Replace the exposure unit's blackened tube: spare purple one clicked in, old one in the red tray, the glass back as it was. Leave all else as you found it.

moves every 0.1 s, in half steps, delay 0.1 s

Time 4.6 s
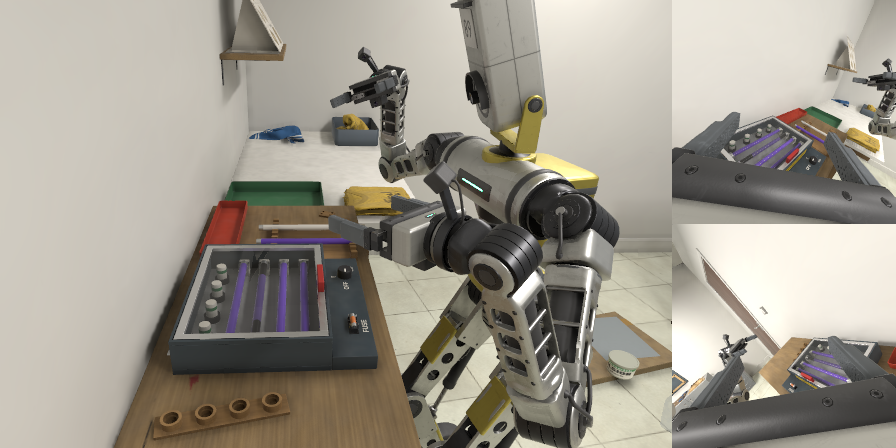C525 R514551525450507414421538548110e551614597 L512570405436509576577500564110e578629373

R492514496510496502500 L496512514490504496500
R482526492518490502488 L490524530482510492490
R472544486530486504500 L484538548470516488500
R466556482540482506489 L482550562460520486489
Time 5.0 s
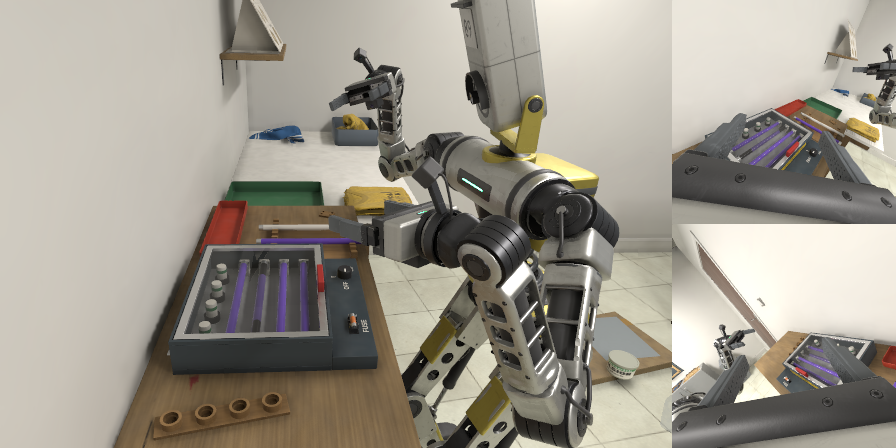C525 R510556523455517412418530548096e550612598 L510574411442522578581503559095e576626371

R462564482544478508500 L480556566454520484500
R460566484546478506490 L480558566454522482489e446458502
R458566484548478506500 L480558566454522482500
R458564486548478508489 L480556566454522482490
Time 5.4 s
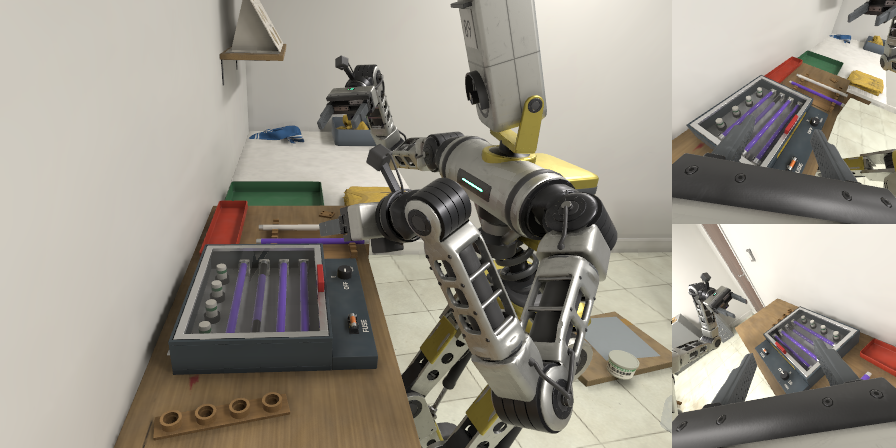C525 R503568520466541415410513542075e549604601 L506585423457551575589509545073e569619370

R458564486546480508500 L480554564454522482500e442440512
R458564488546480508490 L480554564454522482489e448424506
R458564488546478508500 L480554562454522482500e444424518
R458562488546478508490 L482554560454522484490e440424532
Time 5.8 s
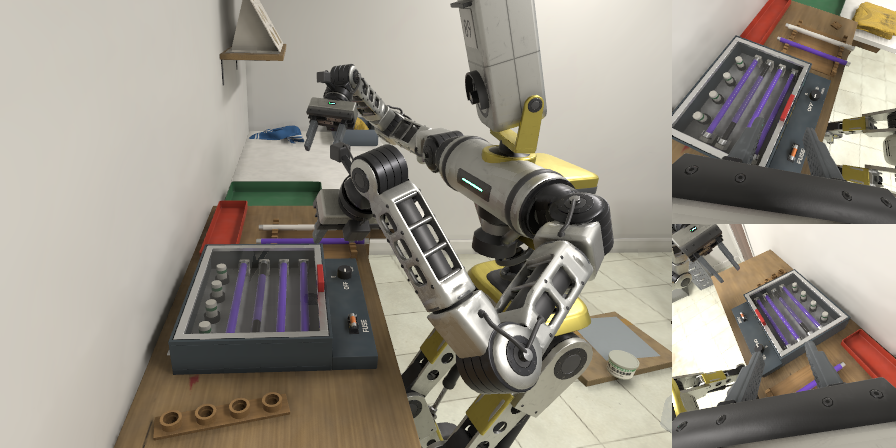C525 R494582517476567430404495528054e547586603 L502597437477578558596509526052e556607373

R456562488546478508500 L482550558456522484500e440424544
R456560488546478508490 L482546552460518484496e444428552
R458558490544480508500 L486536542468514488500e458440546
R462552492540482508496 L490526528478510492500e474452532
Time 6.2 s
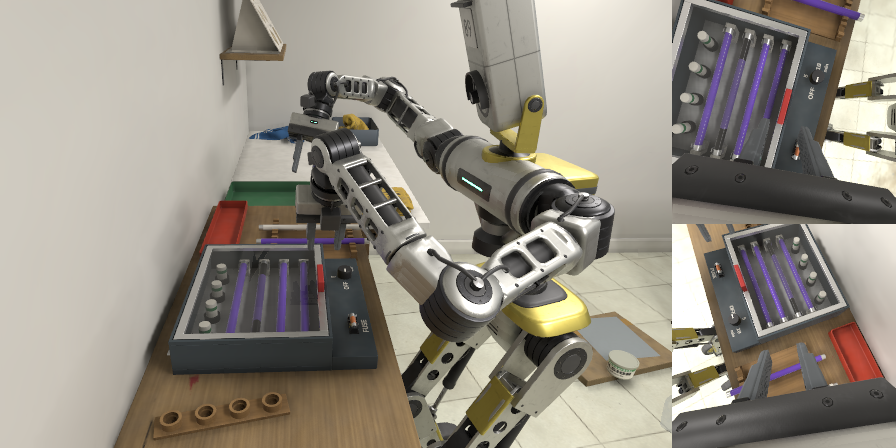C525 R484595514482586452402483508034e541561597 L498607449495594533600502510038e543591381

R470540494532486506500 L496512514490506496500
R480526496522490504500
R490512498512494502500
R496504500
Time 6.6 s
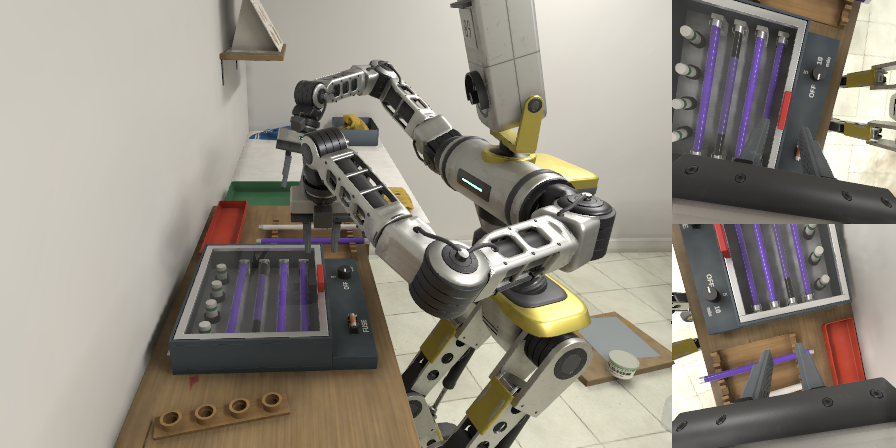C525 R479603513482594470402480494030e534549587 L497610451499597526600500506038e540585386

hold
hold
L498518504
L498538510500500500497
L500556516
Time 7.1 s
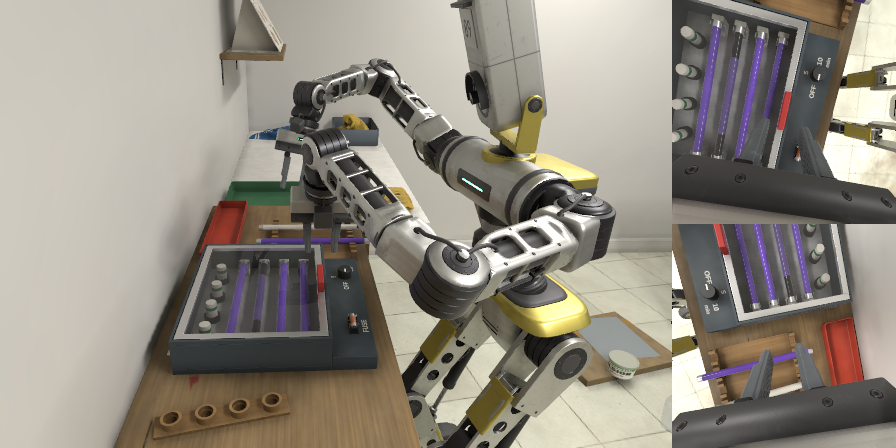C525 R479603513482594470402479493030e533549586 L497611452498596526600500506038e540585386

L500564516
L500562516
L500554514
L500542510
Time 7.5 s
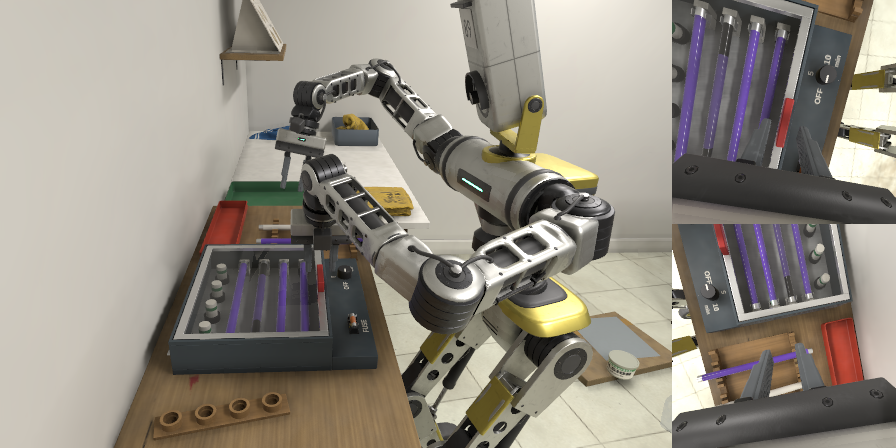C525 R479603513482594470402479494030e533549586 L497623455499596526600500506035e540592387

L500532508
L498518504
hold
L500500500
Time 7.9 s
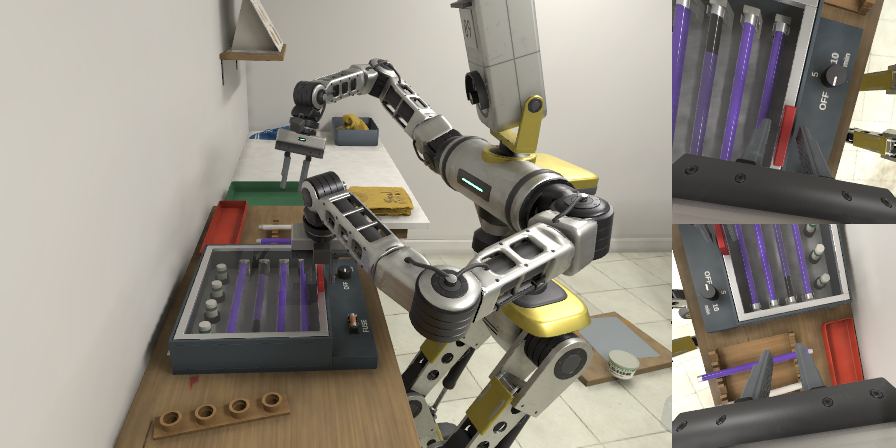C525 R479603513482594470402479494030e533549586 L497630457499596526600500506035e540595387

L500500500500500500465
hold
hold
hold
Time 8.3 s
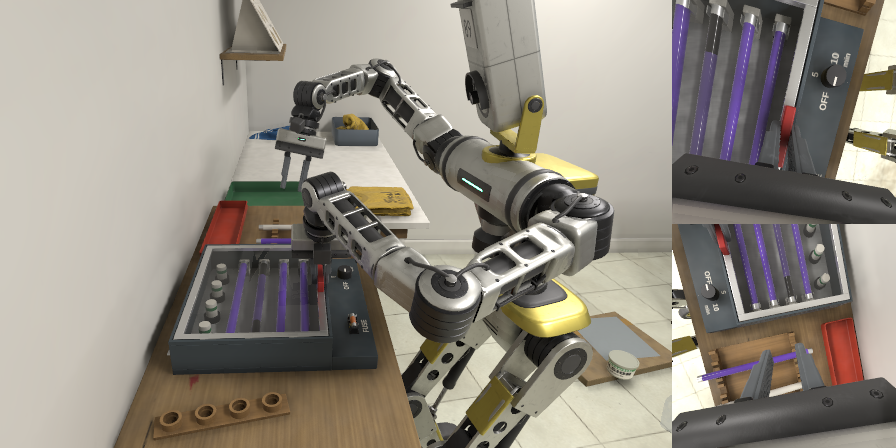C525 R479603513482594470402479494030e533549586 L497630457499596526600500506012e540595387

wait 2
L500486500500500502500
L500468498500500506500
L502450492500500510500
L506442478500498516500
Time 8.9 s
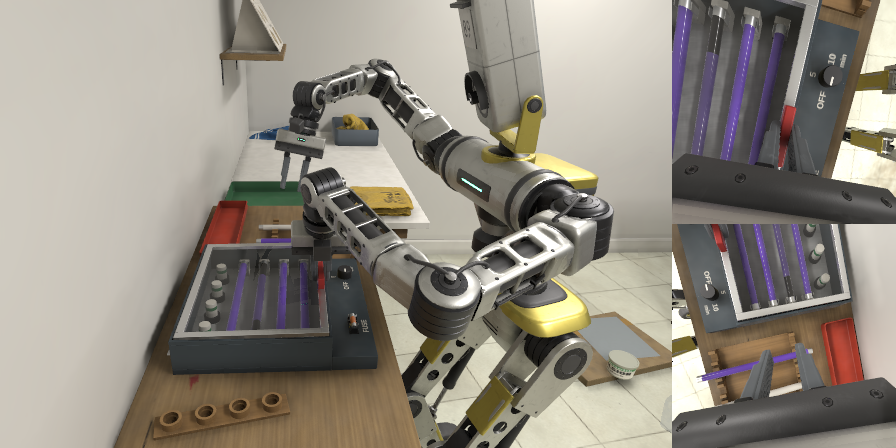C525 R478603513482594470402480494030e533549586 L497627457499596526600499506012e540594387

L516450448498496518500
L527468424498494516500
L533480408498494516500
L533486404498494516500
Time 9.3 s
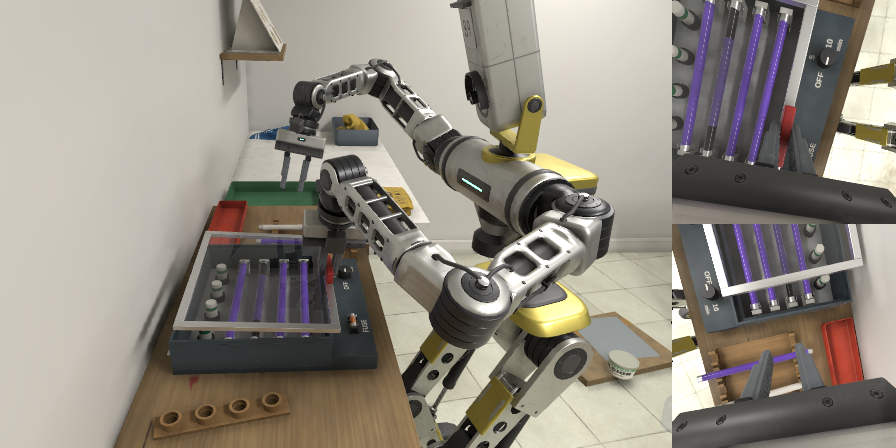C525 R478603513482594470402480494030e533549586 L502619445490596525599508509012e546591378

L533486402498494516500
R500500496 L535488400498494516500
R498504478 L535486400496492518500
R494508452 L535486400496492516500
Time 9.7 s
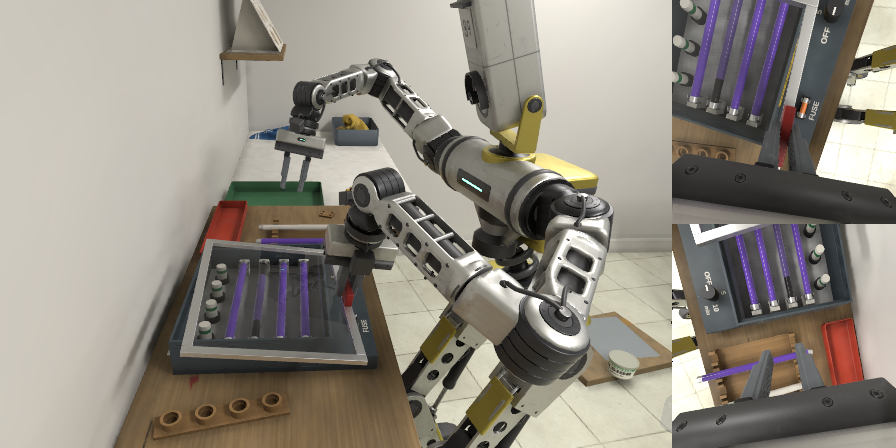C525 R478603511482594470402480494030e532548585 L510617421479595523597518514012e568591360

R489512422e458468440 L533486400498494516500
R485516398e447466418 L533486400498494516500
R485520384e439476404 L533486404496492516500
R483520382e437494404 L531486412496492516500
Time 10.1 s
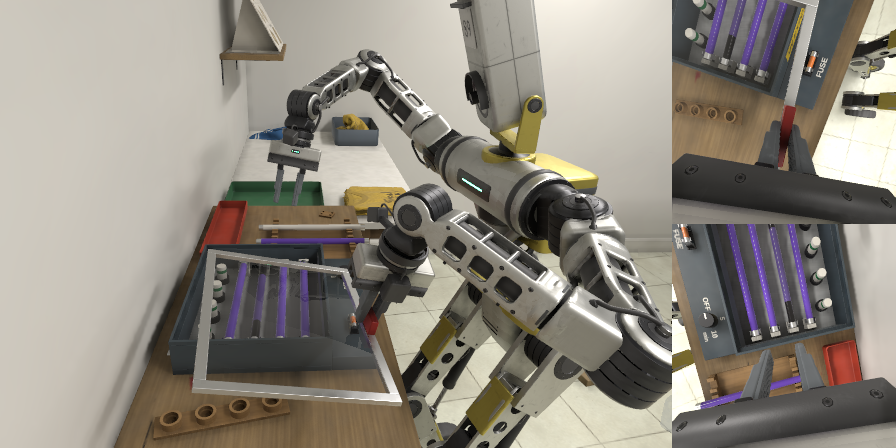C525 R475607491483594471402480493030e521541568 L517615400471593521595526518012e590589353

R483518390498500500500e439516414 L525488426496494514500
R487516400e443536428 L520488442498494512500
R489514420498500500500e442562450 L514490456498496510500
R492510442e442590470 L510492466498496510500
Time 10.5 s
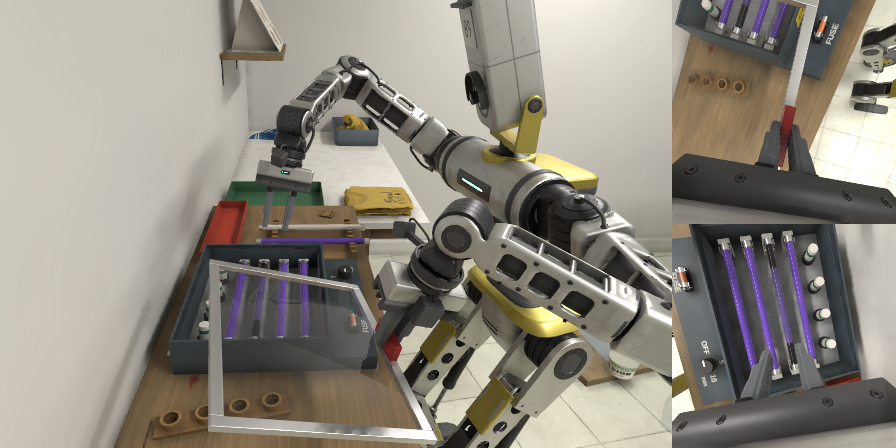C525 R472611470483594470402480493030e509548553 L522614387465592519593531522012e605586351

R492504468e460576486 L506492480498498510500
Re484536496 L502494492498498510500
hold
L500494500
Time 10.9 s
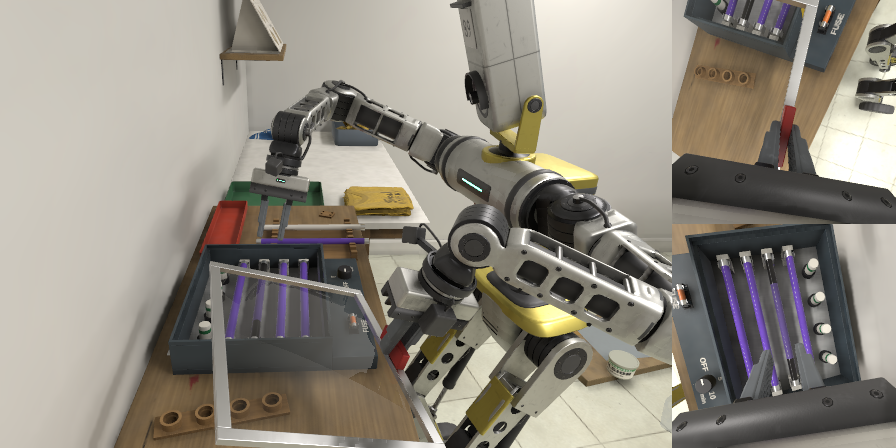C525 R471611466483594470402480494030e503558551 L523613384462591518591533523012e608585352

L500494500498502506500
hold
L500494500498500508500
R504500502
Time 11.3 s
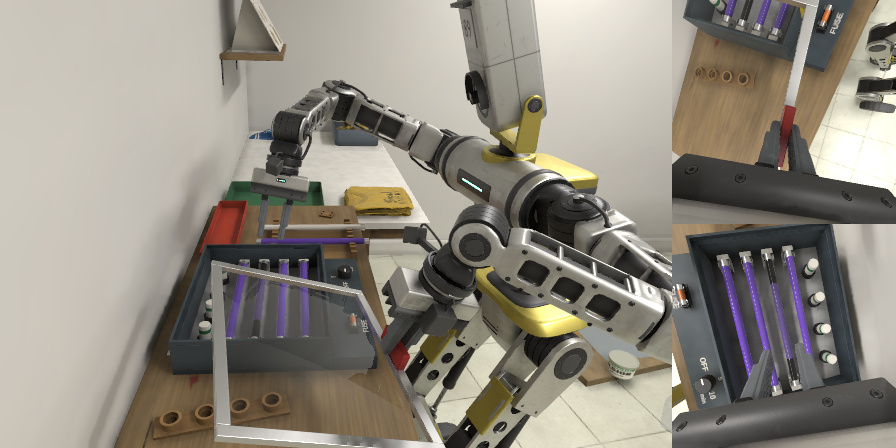C525 R471611466483594470402480494030e503558551 L523613384462591518592534522012e609585352

hold
L498494500
hold
hold
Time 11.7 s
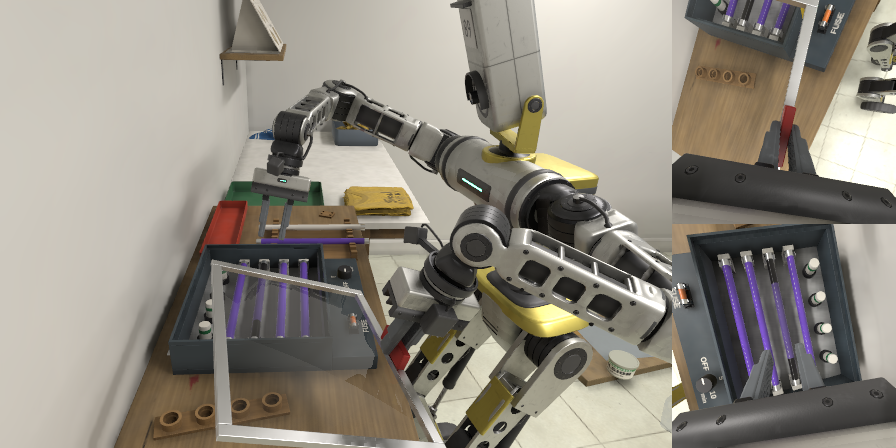C525 R472611466483594470402480493030e504558551 L523614384462591518591534522012e609585352

R500508498
R498510498
hold
R500500500
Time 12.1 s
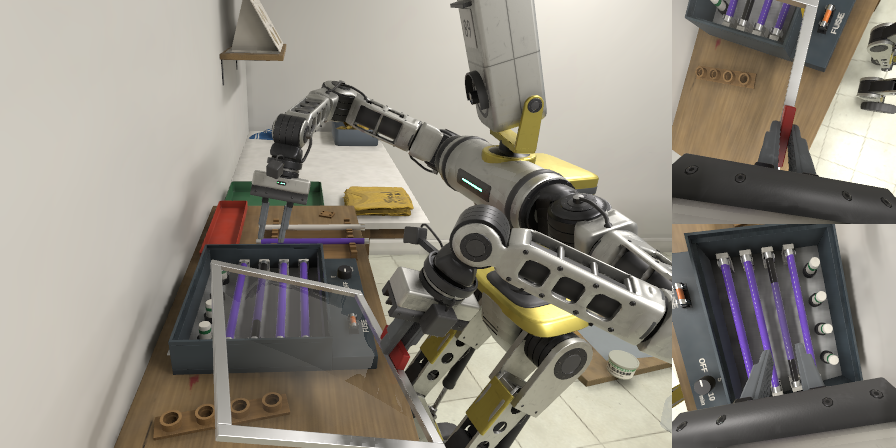C525 R471613466483594470402480494030e503558551 L523613384462591518591534522012e609585352

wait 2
L498494500
R500500502500502500500 L496494502 B499500502
R498500504 L494494502 B498500505
R496500506 L492494502498502506500 B498500508
R494498508500502500500 L488494504 B498500509
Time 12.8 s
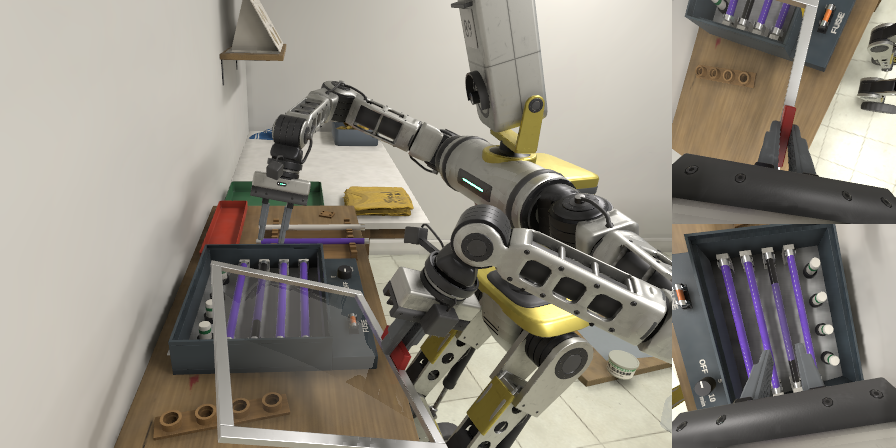C525 R472613465483594470402480493030e503558551 L524613384462591517591534523012e609585352

R494500512 L484494506500504506500 B497500511
R492500516500504500500 L480494507500504506500 B496500514
R491498518500504500500 L478494509 B496500516
R489498520500506500500 L473494511498504506500 B496500518
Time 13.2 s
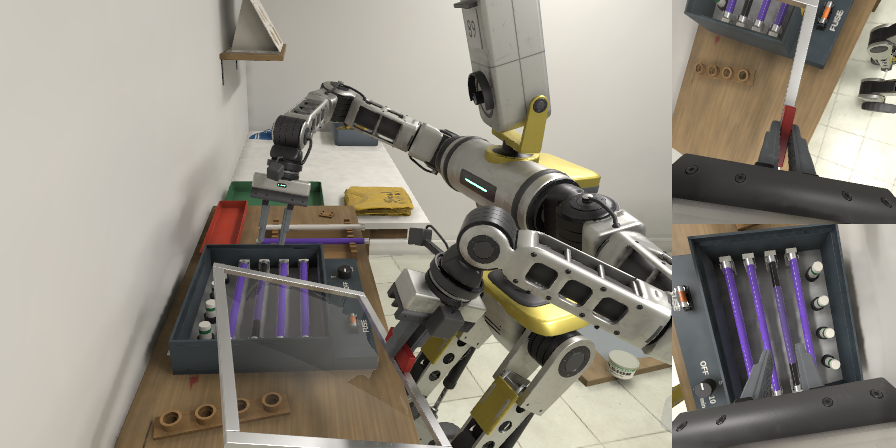C525 R472613463484594470402480492030e503558549 L525613383462591517591534524012e611586352

R487500523500506500500 L469494512498506506500 B496500519
R486500527500506500500 L467494514499508508500 B495500520
R485498531500508500500e504508524 L465494515499508508500 B494500522
R487498533500508500500 L462494518499508506500 B494500523
